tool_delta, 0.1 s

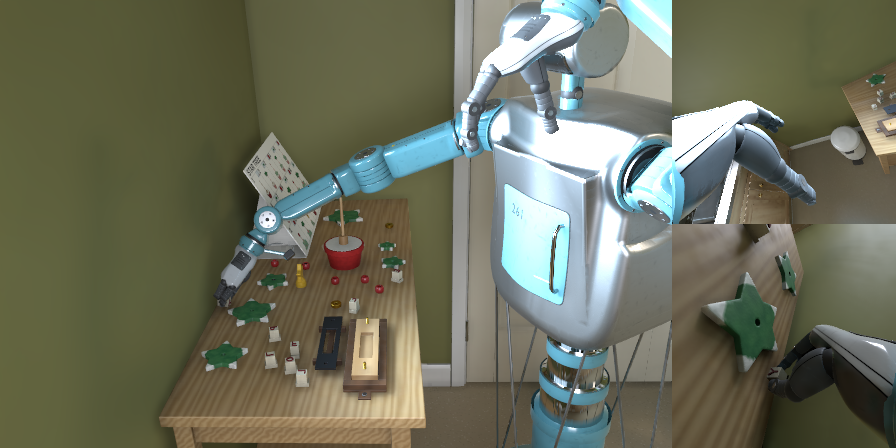R -319 712 1270, -46 86 20, -39 0 -92, 6, tips 15 30 124, 16 58 125, 7 43 72. L 202 190 717, 0 100 0, 94 0 33, 96, tips 15 12 123, 21 -106 124, 4 -106 125. Base. Camera 729, -3 38 92, 100 7 0

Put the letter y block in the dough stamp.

R500500500500500500494t501513496i502489496m500500497 L500500500 B500500500
